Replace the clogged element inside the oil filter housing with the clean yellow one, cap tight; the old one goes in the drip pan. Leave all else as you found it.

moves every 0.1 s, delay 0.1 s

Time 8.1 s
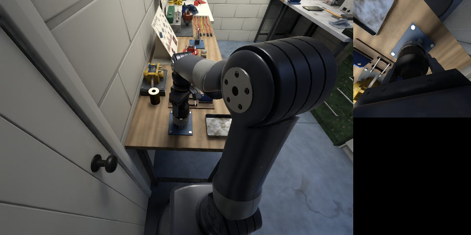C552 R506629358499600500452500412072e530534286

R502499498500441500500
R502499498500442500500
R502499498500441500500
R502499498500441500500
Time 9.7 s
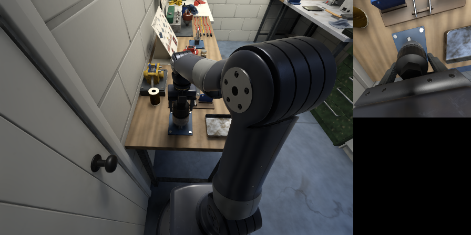C552 R506628358500600500600500499081e530534287

R501500499500557500500
R501500499500560500500
R501500499500559500500
R500499499500560500500
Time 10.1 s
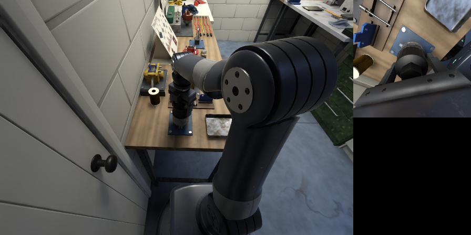C552 R506629358500600500565500424081e530534286

R500499499500559500500
R501500499500559500500
R501500500499559500500
R501499500499559500500
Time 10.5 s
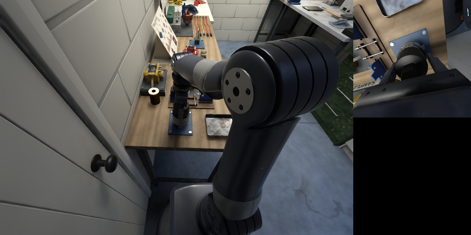C552 R506629358500600500482500402081e530534286

R501499500500560500500
R501500499500560500500
R500500499500558500500
R500500499500558500500
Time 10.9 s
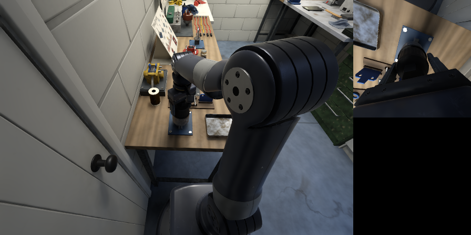C552 R506629358499600500412500453081e530534286

R501499499500559500500
R501499500499559500500
R501499500499559500500
R500500500500560500500
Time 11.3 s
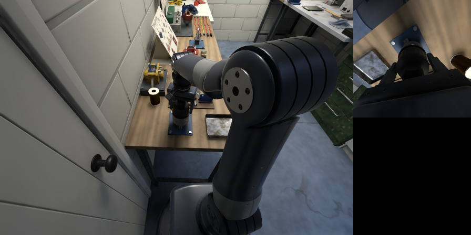C552 R506629358500600500408500538081e530534286

R500500499500559500500
R501499499500559500500
R501499499500560500500
R501500500500559500500
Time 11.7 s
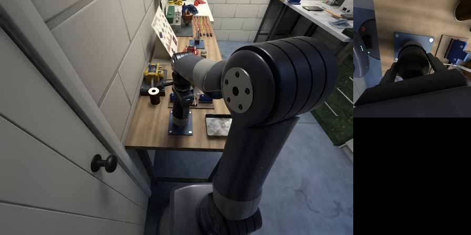C552 R506629358500600500472500596081e530534286

R501500500500559500500
R501499500500558499500
R500499499500559500500
R500500499500556500500
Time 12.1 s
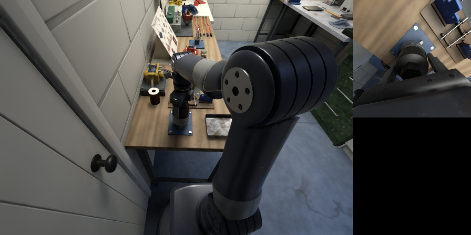C552 R506629358500600500557500582081e530534286

R501500499500535500500
R501499500500513500500
hold
hold
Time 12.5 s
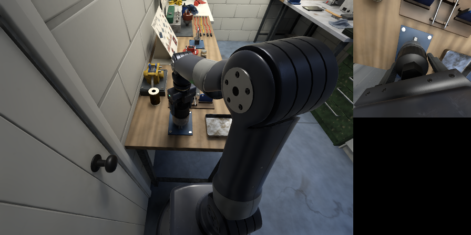C552 R506629358500600500586500551081e530534286

R500500499500496500460
R500500499500490500460
R501500499500471500460
R500499499500451500490
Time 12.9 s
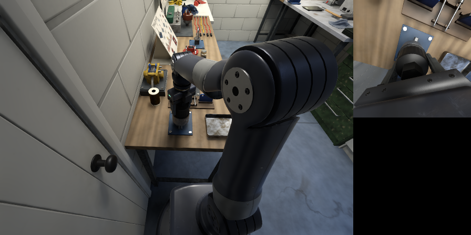C552 R506629358500600500579500562072e530534286

R500499499500443500490
R500499499500441501490
R500499499500441501500
R500499498500440500500
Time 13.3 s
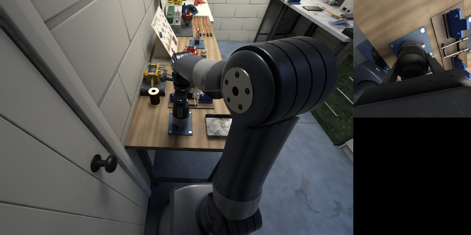C552 R506629358500600500506500600072e530534286

R500499498500440500500
R500499498500441501500
R500499498499441501500
R500499497499441501500
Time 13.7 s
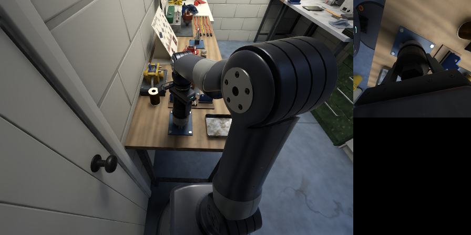C552 R506628358500600500426500567072e530534286

R500499497500441500500
R501499497500440500500
R501499497499440500500
R501499497499441500500
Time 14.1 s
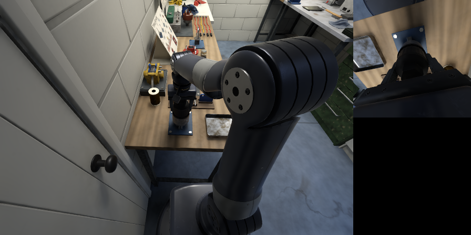C552 R506628358500600501401500485072e530534286

R501499497499441500500
R502499497499441500500
R502499497499441500500
R502499497499440500500
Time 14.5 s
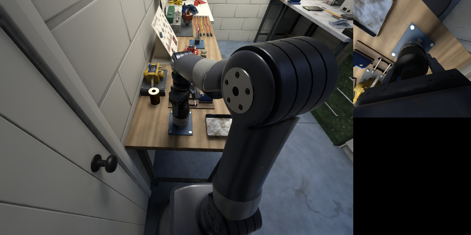C552 R506628358500600500449500414072e530534286

R502499498500440500500
R502499498500441500500
R502499498500441500500
R502499498500441500500
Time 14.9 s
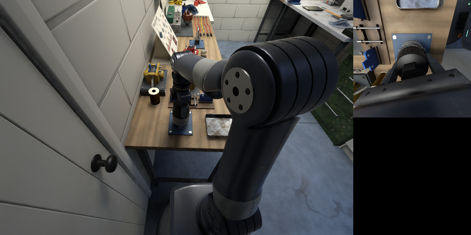C552 R506628358499600500536500407072e530534286

R502499499500441500500
R502498499500441500500
R502497499500441500500
R502497499500445500500
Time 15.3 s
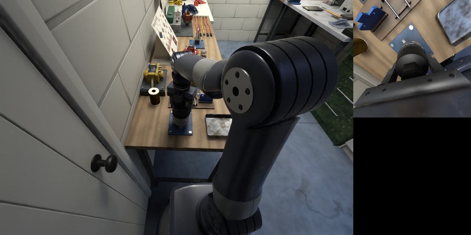C552 R506628358500600500595500469072e530534286

R501497499500465500500
R501497499500488500500
hold
hold
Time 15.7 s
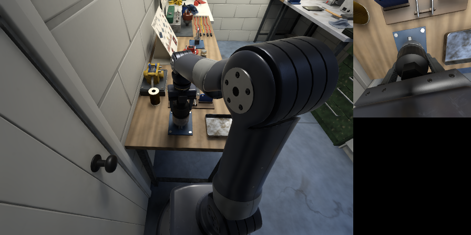C552 R506628358500600500599500510072e530534286

R501498500500503500510
R501499500500509500508
R501500499500529500500
R501501499500548500500
